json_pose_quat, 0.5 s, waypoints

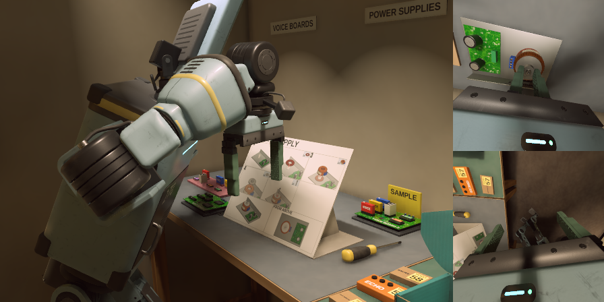R 368 -370 297, 0 0 -100, -57 -82 0, 110. L 358 614 66, 0 0 -100, -61 79 -1, 20. Base. Camera 444 -1173 518, -15 97 -20, 99 15 -5
{"right": {"position": [0.368, -0.370, 0.297], "rotation": [0.001, 0.954, -0.299, -0.002], "gripper": 0.110}, "left": {"position": [0.358, 0.614, 0.066], "rotation": [0.001, -0.325, 0.946, -0.002], "gripper": 0.020}, "base": [0.000, 0.000, 0.000]}

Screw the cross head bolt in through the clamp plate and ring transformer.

{"right": {"position": [0.368, -0.370, 0.298]}, "left": {"position": [0.357, 0.614, 0.066], "rotation": [0.002, -0.766, 0.643, -0.002]}}
